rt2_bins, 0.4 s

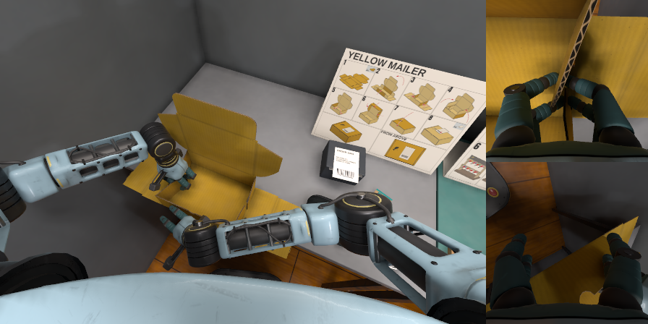R 262 189 829, 31 43 -85, 41 74 53, 112, tips 19 -66 131, 19 66 131, -19 66 131, -19 -66 131. L 412 243 821, -1 -1 -100, 30 95 -1, 0, tips 18 -4 124, 19 -18 127, -19 -7 122, -19 7 121. Base. Head 6 59. Camera 120 9 1469, 51 5 -86, 10 -99 0

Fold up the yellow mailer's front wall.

0 113 117 123 126 118 125 0 128 128 128 128 128 128 128 127 128 128 128 128 128 128 123 128 128 126 255 128 128 128 129 129 128 128 128 128 128 128 128 128 128 128 128 128
